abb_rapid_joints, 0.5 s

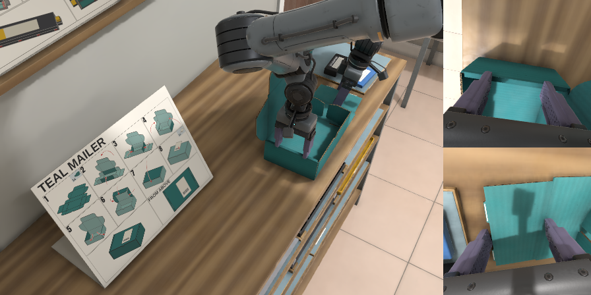R joints 14 53 -68 92 -25 -29 81, 311 -274 871, 19 17 -97, -23 96 13, 81. L joints 66 17 -124 95 -51 -26 77, 310 85 940, 0 0 -100, 100 1 0, 74. Torso joints 699. Base. Camera -25 941 1872, 38 -58 -72, -84 -55 -1
T_ROB_R: MoveAbsJ [13.9,53.1,-68.4,92.2,-24.8,-28.8,81.0], vmax, fine, tool0;
T_ROB_R: g_MoveTo 80.7;
T_ROB_L: MoveAbsJ [66.4,16.9,-123.6,95.0,-51.0,-25.5,76.7], vmax, fine, tool0;
T_ROB_L: g_MoveTo 73.7;
Set_torso [698.8];
Set_base [0.0,0.0,0.0];

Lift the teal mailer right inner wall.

T_ROB_R: MoveAbsJ [7.7,57.2,-70.0,94.9,-5.1,-19.5,78.6], vmax, fine, tool0;
T_ROB_R: g_MoveTo 79.9;
T_ROB_L: MoveAbsJ [65.9,16.8,-123.8,94.1,-50.1,-25.4,76.1], vmax, fine, tool0;
T_ROB_L: g_MoveTo 74.0;
Set_base [-0.1,0.0,0.0];
